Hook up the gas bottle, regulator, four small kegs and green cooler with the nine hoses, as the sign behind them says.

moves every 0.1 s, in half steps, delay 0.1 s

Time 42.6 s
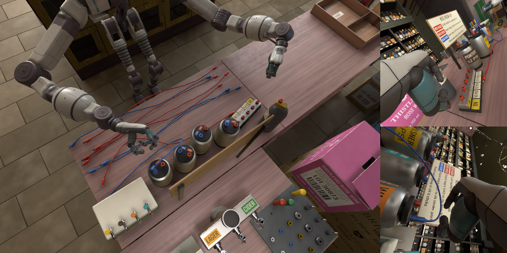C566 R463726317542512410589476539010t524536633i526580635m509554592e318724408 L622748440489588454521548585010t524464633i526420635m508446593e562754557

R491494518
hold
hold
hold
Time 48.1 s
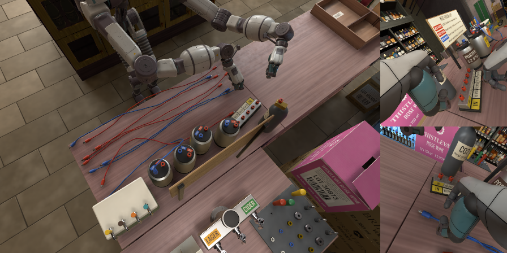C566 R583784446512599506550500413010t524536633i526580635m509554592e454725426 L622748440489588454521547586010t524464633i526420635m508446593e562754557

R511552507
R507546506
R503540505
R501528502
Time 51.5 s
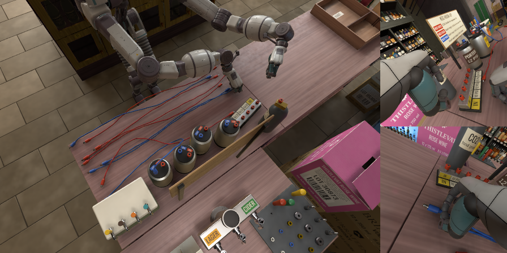C566 R584793447512599507549500413000t525548634i529565635m509554582e455730430 L622748440489588454521547586010t524464633i526420635m508446593e562754557

R491446496t500509495i500492496e494474484
R493452496m500502499e493474486
R494466498e496484491
R497482497
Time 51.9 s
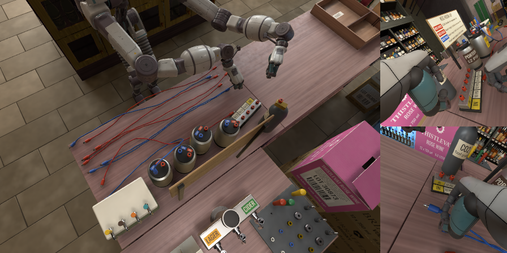C566 R583782446513599507549500413000t524548634i528565635m509555579e454724426 L622748440489588454521547585010t524464633i526420635m508446593e562754557

R499494498
hold
hold
R497496495496498501500
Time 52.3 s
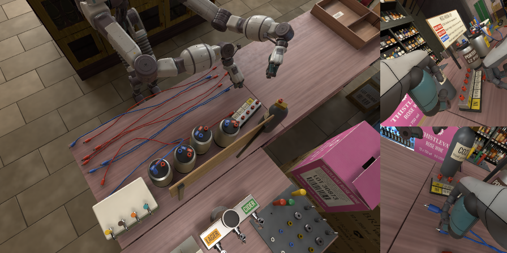C566 R582780445512599507549500413000t524548634i528565635m509556579e453724425 L622748440489588454521547586010t524464633i526420635m508446593e562754557

R495490488493494502500
R487482478487490503500
R481474468482488506500
R476466457475484508500
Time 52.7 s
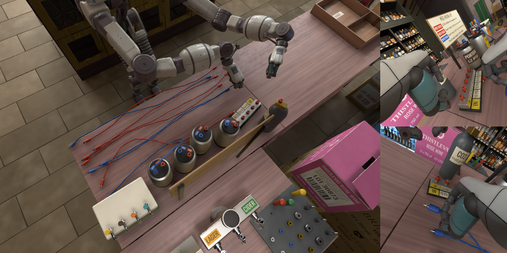C566 R580777442510599501553495415000t524548634i528565635m509556579e452722424 L622748440489588454521547586010t524464633i526420635m508446593e562754557

R474462450471480509500e479450470
R470462449471480509500e474448466
R472460449471480509500e473450468
R470462447471480509500e473456470
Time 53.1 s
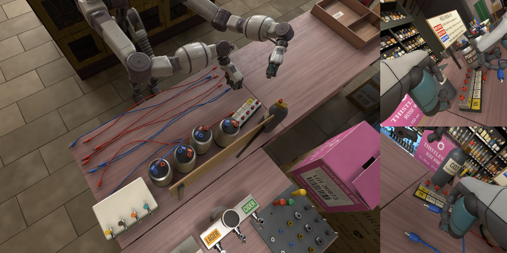C566 R575769431505598482565483426000t524548634i528565635m509556579e448712418 L622748440489588454521547585010t524464633i526420635m508446593e562754557

R470460447471480509500e467450469
R470462449470480511500
R470462449470480511500
R470462449471480509500
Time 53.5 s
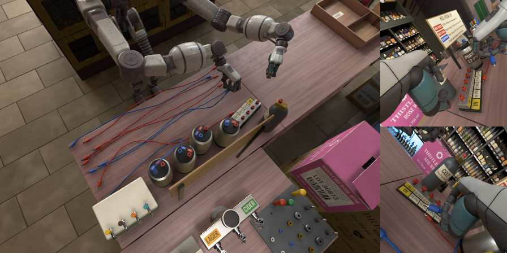C566 R568760418503591459578472443000t524548634i528565635m509556579e440700410 L622748440489588454521547585010t524464633i526420635m508446593e562754557

R469462446471480509500e460454473
R469462446471480509500e459452475
R470462447471480509500e459452477
R470464449471480509500e453460475
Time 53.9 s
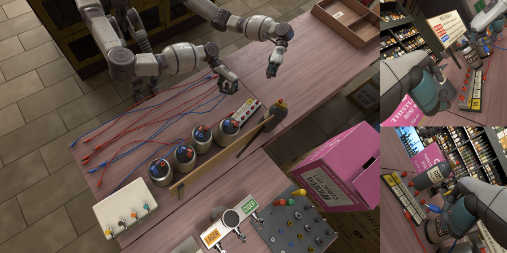C566 R561751406504581441587467462000t524548634i528565635m509556579e431691405 L622748440489588454521547586010t524464633i526420635m508446593e562754557

R469462446471480509500e454460478
R469464446471480509500e452458479
R469464446471478509500e449458481
R469464446471478509500e443466479
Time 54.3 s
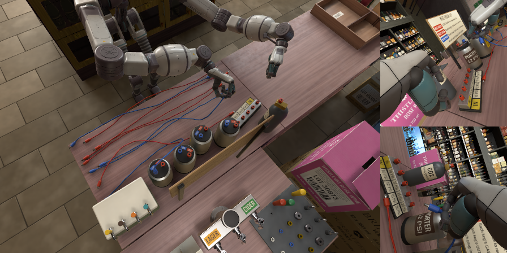C566 R556744396509568427592467480000t524548634i528565635m509556579e423684401 L622748440489588454521547585010t524464633i526420635m508446593e562754557

R467464446471480509500e443468481
R467466446471480509500e442468483
R469460444471480509500e445462488
R467466444471480509500e441468487
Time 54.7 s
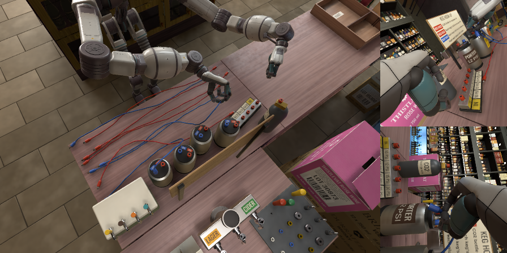C566 R549735384517552416596472501000t524548634i528565635m509556579e412677397 L622748440489588454521547585010t524464633i526420635m508446593e562754557

R469462444471480509500e439470488
R467468444471480509500e439480488
R468466442471478509500e440480491
R468464442471478509500e440480493
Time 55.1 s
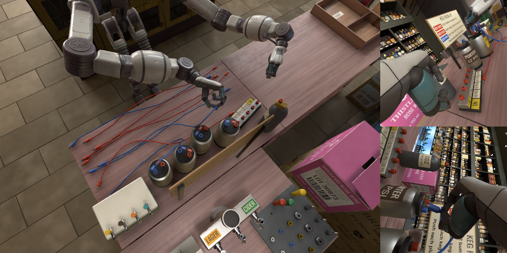C566 R543727372526534410596481521000t524548634i528565635m509556579e399671395 L622748440489588454521547586010t524464633i526420635m508446593e562754557

R467466444471480509500t501511494i502491495e437482494
R470468449473482507500t501510495i502492496e443486496
R476470457478484507500e453492496
R483478469484490504500i501492495e468494498
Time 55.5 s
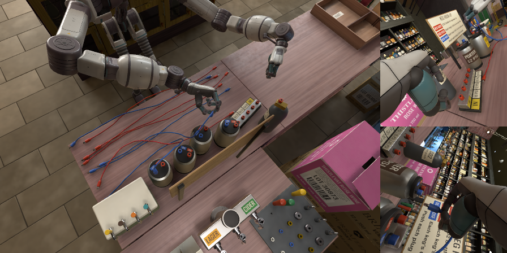C566 R537719361538518409593493537000t525548634i529565635m509556579e387668394 L622748440489588454521547586010t524464633i526420635m508446593e562754557

R489490480491494502500e478498498
R496498493496496501500
hold
hold
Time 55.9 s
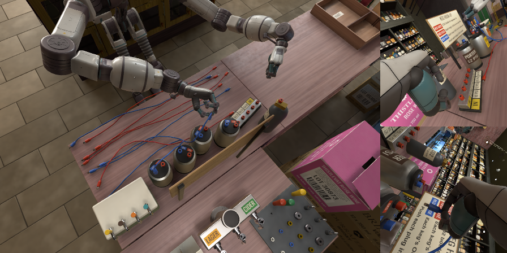C566 R535717357541513410591496541000t525548634i528565635m509556579e382667393 L622748440489588454521547586010t524464633i526420635m508446593e562754557

hold
hold
hold
hold
R498502493
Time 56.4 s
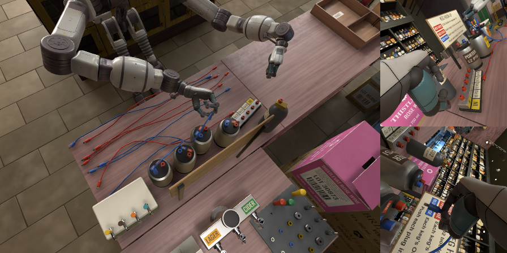C566 R535717357541513410591496541000t525548634i528565635m509556579e382667393 L622748440489588454521547586010t524464633i526420635m508446593e562754557

R493504486498500501500
R485506471
R478510459497500503500
R472514447497500503500
